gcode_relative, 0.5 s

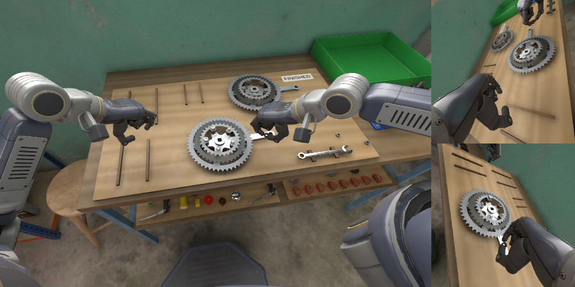R 416 -204 69, 0 0 -100, 71 71 0, 2, tips 18 33 106, 18 57 108, 6 43 67, -10 41 60, -21 41 54. L 451 144 101, 0 0 -100, -64 77 0, 19, tips 17 -23 106, 17 -71 108, 6 -44 74, -10 -40 66, -21 -39 60. Base. Camera 103 -11 536, 55 -8 -83, -15 -99 0

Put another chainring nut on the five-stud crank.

T1 G91 G1 X-5.2 Y104.5 Z-0.1 A0.3 B0.2 C7.3 S0.0
T2 G91 G1 X0.1 Y0.4 Z-0.1 A0.0 B0.0 C0.0 S19.3
